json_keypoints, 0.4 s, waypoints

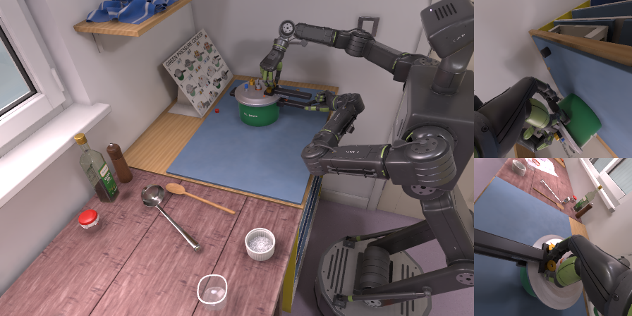R 587 -292 180, 0 0 -100, 39 92 0, 20, tips 15 27 125, 24 61 126, 6 63 125, -10 40 66, -21 39 60. L 420 -254 114, 95 2 -30, 7 96 27, 23, tips 15 -27 124, 23 -63 125, 6 -67 125, -10 -43 56, -22 -42 51. Base. Camera 231 899 877, 32 -67 -67, -93 -37 -7
{"right": {"points": [586.7, -292.3, 300.0, 579.3, -310.6, 180.0, 594.6, -273.9, 180.0], "thumb": [14.6, 26.9, 124.6], "index": [24.4, 60.5, 125.7], "middle": [6.2, 62.8, 125.0], "ring": [-9.8, 40.1, 66.1], "little": [-21.1, 38.7, 59.8]}, "left": {"points": [305.5, -255.7, 149.6, 421.4, -233.2, 119.6, 418.6, -274.4, 108.2], "thumb": [14.5, -27.3, 124.3], "index": [23.4, -63.4, 125.1], "middle": [5.7, -66.8, 125.2], "ring": [-9.8, -42.9, 55.5], "little": [-22.0, -41.6, 50.6]}, "base": [0.0, 0.0, 0.000]}

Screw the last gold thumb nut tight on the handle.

{"right": {"points": [586.5, -293.1, 299.1, 581.3, -301.9, 179.1, 591.6, -284.4, 179.1], "thumb": [18.9, 65.1, 109.9], "index": [21.1, 46.8, 119.9], "middle": [5.3, 44.5, 117.6], "ring": [-9.8, 40.1, 61.8], "little": [-20.1, 39.2, 55.8]}, "left": {"points": [304.3, -255.7, 150.7, 419.8, -240.3, 118.7, 418.0, -267.2, 111.3], "thumb": [13.6, -39.1, 121.3], "index": [22.6, -60.4, 124.2], "middle": [5.7, -57.5, 121.9], "ring": [-9.9, -43.1, 55.3], "little": [-21.7, -41.6, 50.5]}}
